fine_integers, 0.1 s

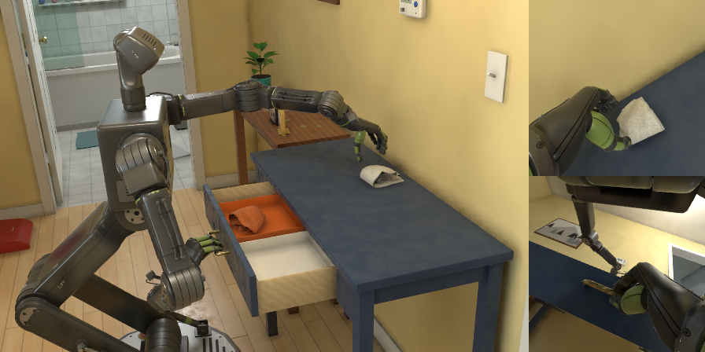R 203 -44 49, 82 56 -10, 9 5 100, 0, tips 16 41 124, 21 54 127, 5 47 123, -13 47 121, -28 49 108. L 716 102 231, 14 3 -99, -96 -24 -15, 65, tips 15 -7 125, 21 -87 125, 4 -88 125, -13 -88 122, -28 -90 109. Base. Camera 215 -1624 896, 9 92 -38, 99 -11 -5
20302,-4445,4904,9256,17241,15711,0,1596,4059,12378,2141,5396,12656,528,4675,12261,-1259,4739,12110,-2791,4852,10842,71636,10185,23117,-23853,18624,-1425,6539,1486,-694,12459,2085,-8710,12504,431,-8755,12541,-1263,-8809,12151,-2782,-9009,10895,0,0,0

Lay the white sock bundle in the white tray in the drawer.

19857,-4638,4961,9241,17258,15727,49,2099,7960,10078,1756,1921,10677,428,4476,12161,-1259,4732,12111,-2755,4705,10784,71606,10139,23174,-23848,18626,-1430,6578,1500,-660,12459,2081,-8714,12491,430,-8768,12540,-1268,-8846,12152,-2787,-9066,10899,1,2,1
